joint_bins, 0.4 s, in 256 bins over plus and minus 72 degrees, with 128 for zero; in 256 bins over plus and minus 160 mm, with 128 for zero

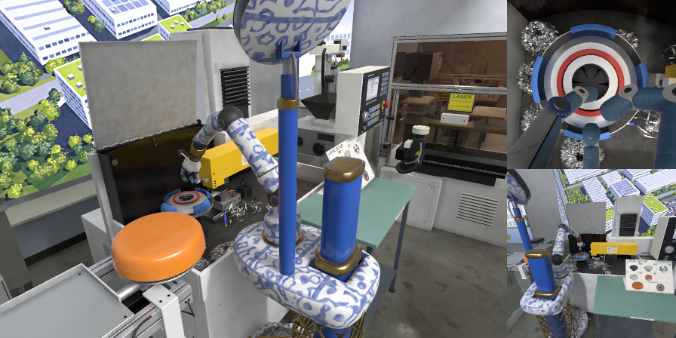R joints -5 36 -18 91 35 29 81, 687 -57 320, 50 4 -87, -35 -90 -25, 10, tips 0 0 147, 16 9 108, -17 9 109. Torso joints 559. Base. Camera -497 816 947, 60 -71 -38, -77 -63 -4

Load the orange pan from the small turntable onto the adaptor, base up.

128 128 128 128 128 128 128 54 128 108 134 134 132 145 121 132 144 128 128 128 128
